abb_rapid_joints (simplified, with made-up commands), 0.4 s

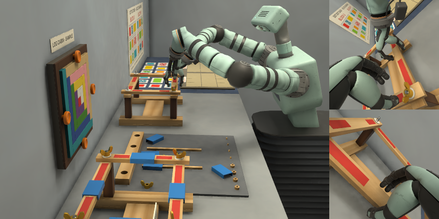R joints 124 43 -87 94 101 -89 106, 596 0 146, 0 0 -100, 100 4 0, 44, tips 13 11 105, 18 67 105, 3 68 105. L joints 107 68 -61 86 140 -85 -4, 594 150 228, 10 -1 -99, -31 95 -4, 33, tips 12 -16 104, 18 -62 105, 4 -62 105. Torso joints 133. Base. Camera 513 1709 625, 7 -94 -33, -100 -8 0
T_ROB_R: MoveAbsJ [123.6,43.0,-86.7,93.7,101.1,-89.0,105.9], v10, fine, tool0;
T_ROB_R: g_MoveTo 44.0;
T_ROB_R: Set_thumb [13.0,10.9,104.5];
T_ROB_R: Set_index [17.9,67.2,105.4];
T_ROB_R: Set_middle [3.1,67.8,104.9];
T_ROB_L: MoveAbsJ [107.0,67.9,-61.1,86.1,139.6,-84.6,-3.6], v10, fine, tool0;
T_ROB_L: g_MoveTo 33.4;
T_ROB_L: Set_thumb [12.2,-16.3,104.2];
T_ROB_L: Set_index [18.2,-62.4,105.3];
T_ROB_L: Set_middle [3.8,-62.2,105.0];
Set_torso [132.7];
Set_base [0.0,0.0,0.0];

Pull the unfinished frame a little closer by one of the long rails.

T_ROB_R: MoveAbsJ [123.8,43.3,-86.8,94.4,101.2,-89.2,106.4], v10, fine, tool0;
T_ROB_R: Set_thumb [13.1,10.7,104.5];
T_ROB_R: Set_index [17.9,67.7,105.4];
T_ROB_R: Set_middle [3.2,67.9,104.9];
T_ROB_L: Set_thumb [12.0,-16.4,104.4];
T_ROB_L: Set_index [18.1,-62.3,105.0];
T_ROB_L: Set_middle [3.8,-62.3,105.0];
Set_base [-0.1,0.1,0.0];
